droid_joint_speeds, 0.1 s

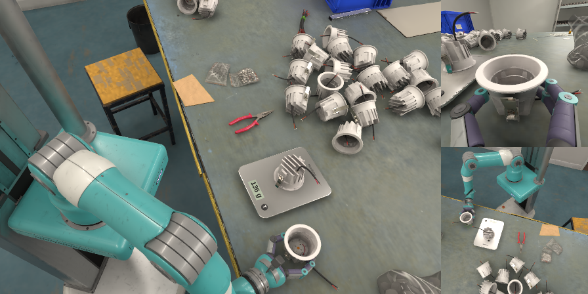R joints 22 76 93 -46 -94 129, 554 30 796, 63 76 -15, 77 -64 0, 61, tips 0 -40 122, 10 37 123, -10 34 123. Torso joints 527. Camera 425 -240 1568, -13 55 -83, 97 23 0

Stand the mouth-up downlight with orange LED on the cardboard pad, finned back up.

[-0.02, -0.40, 0.34, -0.05, 0.00, -0.16, 0.56, 0.000, 0.000, 0.000, 0.000, 0.000, 0.000, 0.000, 0.000, 0.000, 0.000]
